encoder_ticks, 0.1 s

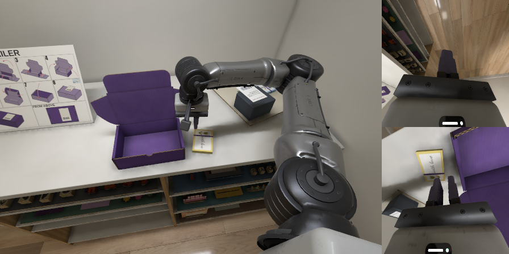R joints 87 97 -77 133 -83 98 -73, 304 -445 122, 0 0 -100, 94 33 0, 15. L joints 113 32 -104 113 -72 81 -101, 451 101 152, 0 0 -100, -3 100 0, 0. Torso joints 363. Base. Head -72 48. Camera 185 -75 531, 21 -64 -74, -95 -31 0
3038,3152,1176,3556,1107,3157,1213,15,3337,2417,860,3335,1224,2970,897,0,363,0,0,2048,1230,2593

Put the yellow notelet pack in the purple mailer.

3030,3194,1170,3569,1102,3143,1205,50,3337,2416,860,3335,1224,2970,897,0,363,0,0,2048,1231,2593
